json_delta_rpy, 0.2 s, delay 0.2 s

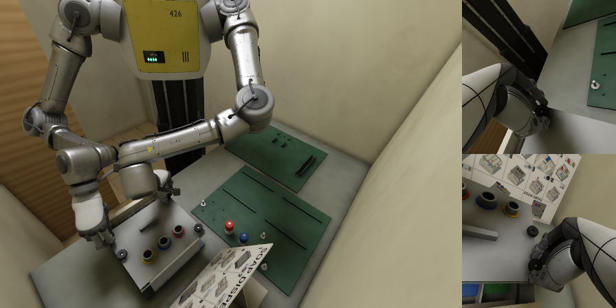R 565 -210 134, 0 0 -100, 99 17 0, 17, tips 16 34 134, 26 67 136, 7 68 135, -11 47 60. L 448 -49 132, 0 0 -100, 99 -16 0, 17, tips 16 -34 134, 26 -67 136, 6 -67 135, -11 -46 60. Base. Camera 923 49 752, -72 18 -67, 19 98 6

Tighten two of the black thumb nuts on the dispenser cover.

{"right": {"position": {"x": -0.3, "y": -0.2, "z": -0.1}, "rotation": {"roll": 0.1, "pitch": 0.0, "yaw": 9.5}, "grip": 0.19, "thumb": {"thumb_x": 0.0, "thumb_y": -2.6, "thumb_z": 0.5}, "index": {"index_x": 0.5, "index_y": 1.6, "index_z": 0.5}, "middle": {"middle_x": 0.0, "middle_y": 1.5, "middle_z": 0.5}}, "left": {"position": {"x": -0.1, "y": 0.4, "z": 0.0}, "rotation": {"roll": 0.1, "pitch": 0.2, "yaw": 9.9}, "grip": 0.19, "thumb": {"thumb_x": 0.0, "thumb_y": 2.4, "thumb_z": 0.5}, "index": {"index_x": 0.5, "index_y": -2.4, "index_z": 0.5}, "middle": {"middle_x": -0.4, "middle_y": -2.9, "middle_z": 0.7}}}
